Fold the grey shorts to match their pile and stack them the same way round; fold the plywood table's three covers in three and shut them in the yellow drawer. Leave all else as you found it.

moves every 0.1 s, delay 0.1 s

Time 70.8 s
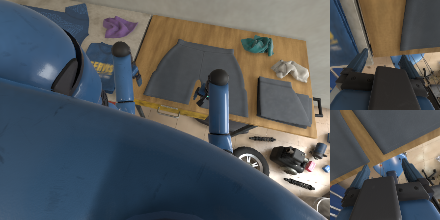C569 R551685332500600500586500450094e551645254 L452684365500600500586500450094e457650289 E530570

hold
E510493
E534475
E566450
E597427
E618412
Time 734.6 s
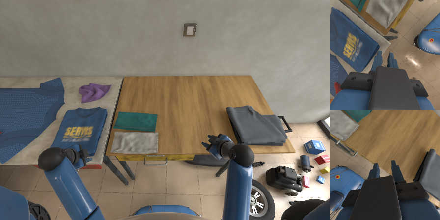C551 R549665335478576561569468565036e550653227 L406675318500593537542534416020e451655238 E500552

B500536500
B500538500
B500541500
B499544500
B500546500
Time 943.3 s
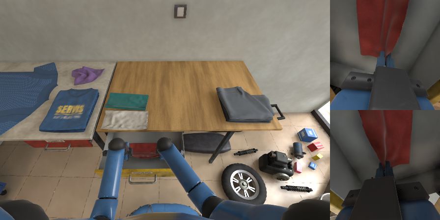C551 R498720338500598518500482598007e542653262 L443720337500598517500517402006e445655247 E500552

R500505493494500500500 L500505494494500500500
R500504495495500500500 L500504495494500500500
R500503496495500500505 L500503496496500500506
R500501498496500500500 L500501498497500500500
R500500499498500500517 L500500499497500500518
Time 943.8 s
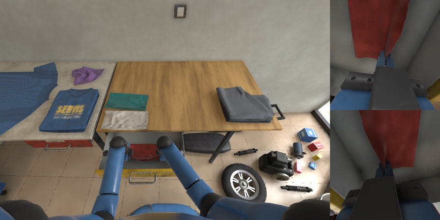C551 R498722335500600507500493600007e541653264 L443723334500600508500508400006e444655250 E500552

R500500499498500500500 L500500500498500500500
R500500499497500500500 L500500499498500500500
R500500498496500500500 L500500498496500500500
R500500497495500500500 L500500497495500500500
R500500495494500500500 L500500495494500500500
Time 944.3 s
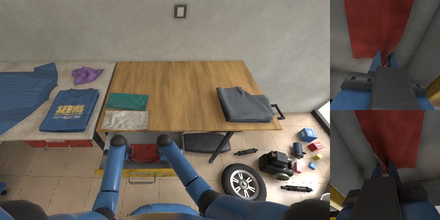C551 R498723334500600501500499600024e539652267 L443723334500600501500501400024e444655254 E500552

R500499494493500500500 L500499494492500500500
R500499493492500500500 L500499493491501500500
R500500492491500500500 L500500492492501500500
R500500493492500500500 L500500493492500500500
R500499494493500500500 L500499493493500500500
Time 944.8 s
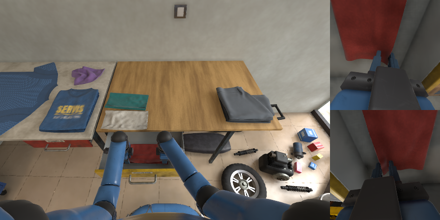C551 R498723330500599486500514599024e538650271 L442723330500599486500486401024e444654259 E500552

R500499495495500500500 L500499495495500500500
R500499497497500500500 L500500497497500500500
R500498499 L500497499
R500495500501500500500 L500494500501500500500
R501491501502500500500 L500491502502500500500
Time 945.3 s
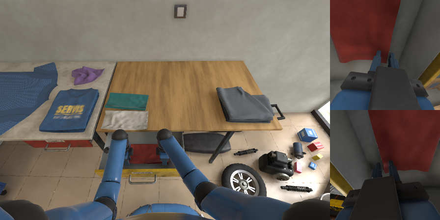C551 R498722329500598480500520598024e537650273 L442722328500598480500480402024e444654261 E500552

R500487502503500500500 L500488502503500500500
R500485504505500500500 L500485503504500500500
R500484504505500500500 L500483504505500500500
R500483504505500500500 L500482505506500500500
R500482505505500500497 L500483505505500500497
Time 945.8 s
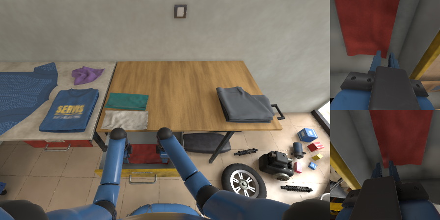C551 R498714331500599488500512599024e539651269 L442714330500599488500488401024e444655257 E500552

R500483505506500500500 L500483505505500500500
R500483506507500500500 L500483506507500500495
R500482507507500500500 L500482507508500500500
R500480508508500500496 L500480507508500500500
R500480508509500500500 L500480508509500500500
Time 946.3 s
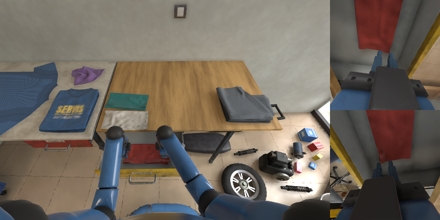C551 R498705334500600499500501600021e540652266 L442705333500600499500499400019e444655254 E500552

R500480509510500500500 L500480509510500500495
R500480510510500500500 L500480510510500500500
R500480511509500500495 L500480511509500500500
R500481512508500500500 L500482512508500500500
R500483513508500500500 L500483513508500500495
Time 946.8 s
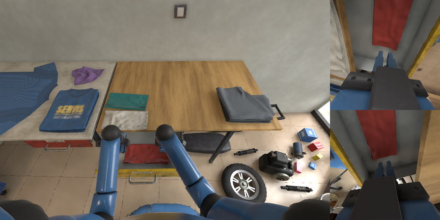C551 R498694339500599517500483599012e541653264 L442694338500599517500517401014e444655251 E500552

R500484515508500499500 L500483516508500500500
R500484518508500500496 L500483519507500500500
R500483522507500500500 L500484522507500500500
R500484525507500500500 L501485524507500500500
R500486525507500500500 L500485525507500500500
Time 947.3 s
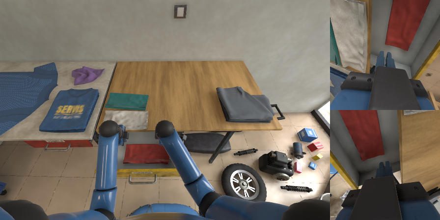C551 R498683350500595533500467595005e539652267 L442684349500595532500532405009e444655256 E500552

R500487523506500500495 L500487522506500500491
R500490516504500500500 L500490517504500500500
R500493511503500500500 L500494511503500500500
L500497505
R501499501
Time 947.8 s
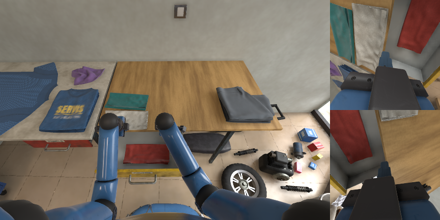C551 R498678359500592540500460592000e537650271 L443679359500592540500540408000e444654261 E500552

hold
hold
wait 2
B500503500
L500499500 B500512500
B500524499
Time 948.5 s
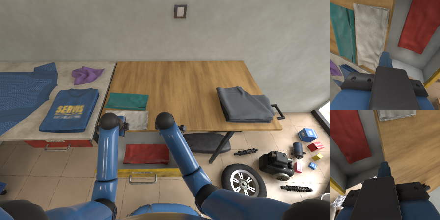C551 R498678360500591541500459591000e537650271 L442678359500591541500541409000e444654261 E500552

B501535499
B501544499
L496501500500500499500 B501549499
R498500500 B501550499
B502548499
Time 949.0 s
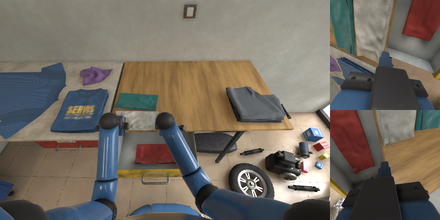C551 R498678360500591541500459591000e535650271 L443678359500591541500541409000e442654261 E500552

B501542498
L502500500 B501534499
B501523500
B500510500
hold
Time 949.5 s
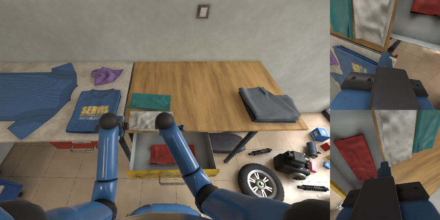C551 R498678360500591541500459591000e539650271 L443679359501591541500541409000e446654261 E500552

hold
hold
hold
hold
hold
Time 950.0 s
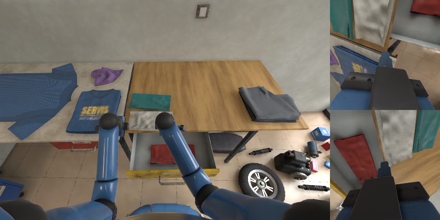C551 R498678360500591541500459591000e537650271 L442678359500591541500541409000e444654261 E500552

hold
hold
hold
R501500503499500500500 L501500503499500500500
R502501506498500500500 L502502506498500500500
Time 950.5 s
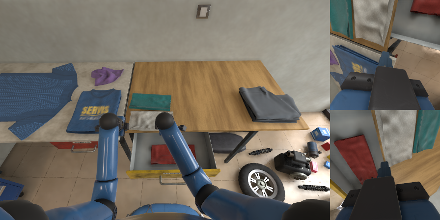C551 R498678360500592540500460592000e537650272 L442678359500591540500540409000e444654262 E500552

R504503510496500500500 L503503511496500500500
R505505514495500500500 L505504515495500500500
R507506518493500500500 L508505519493500500500
R508506520492500500500 L509506521492500500500
R508507521492500500500 L508507523492499500500
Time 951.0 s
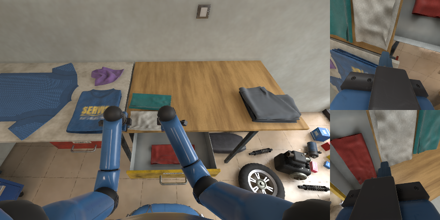C551 R500680366500595533500467595000e535647279 L445680366500595532500532405000e445652271 E500552

R508508520492500500500 L507507522491499500500
R508507519491500500500 L507507520491500500500
R507507517492499500500 L506507518492500500500
R506507514493499500500 L505507515493500500500
R504508511493500500500 L503507512494500500500
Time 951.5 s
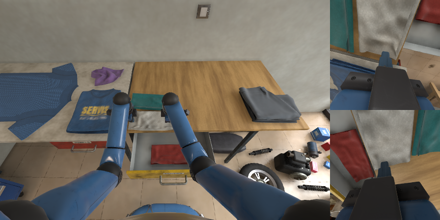C551 R505685377500599517499483599000e534639294 L449685377500599516501516401000e446644290 E500552

R502508508494500500500 L502508508494500500500
R501509506495500500500 L501510506495500500500
R500510505495500500500 L500511505495500500500
R500511504495500500500 L499510503495500499500
R500509503496500500500 L499508503496500499500
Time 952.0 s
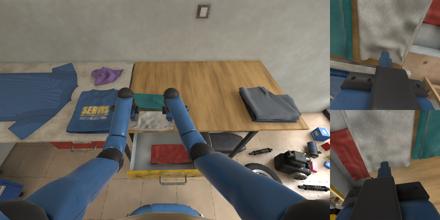C551 R506690382500600504499496600000e532632304 L450691382500600504501504400000e447637300 E500552

R500506502498500500500 L500506502498500500500
hold
R500500499 L500500499500500500500
R501500499 L501500499
R502500499 L502500499
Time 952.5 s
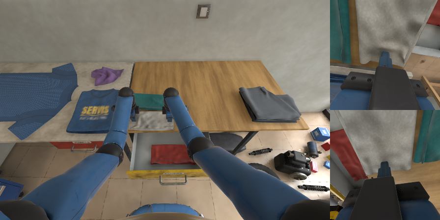C551 R506693383500600500499500600000e532629307 L450693383500600500501500400000e447635303 E500552

R504500498 L504500498
R506500496 L506500496
R508500495 L508500494
R509500494 L509500494
R509500494 L510500494
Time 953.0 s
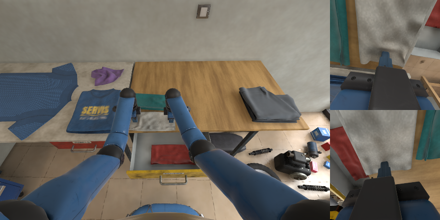C551 R509693381500600501499499600000e533631305 L452693381500600500501500400000e448636301 E500552

R510500494 L511500493
R511500494 L511500493
R511500494 L511500492
R511500494 L511500492
R511500494 L511500493
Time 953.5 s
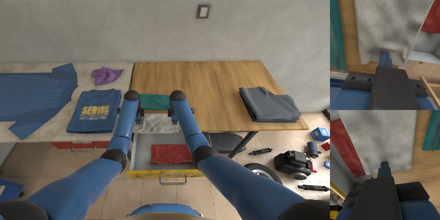C551 R514693378500600501499499600000e537635301 L458693378500600500501500400000e450638298 E500552

R510500494 L510500494
R509500495 L509500494
R508500496 L508500495
R506500496 L506500496
R504500497 L505500497
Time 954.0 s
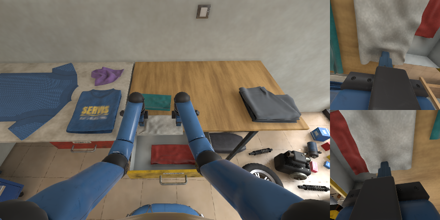C551 R520693375500600501499499600000e539638297 L464693374500600500501500400000e452640295 E500552

R503500499 L503500498
L501500499
hold
R500497499501500500500 L500496499501500500500
R500492498502500500500 L500492499503500500500
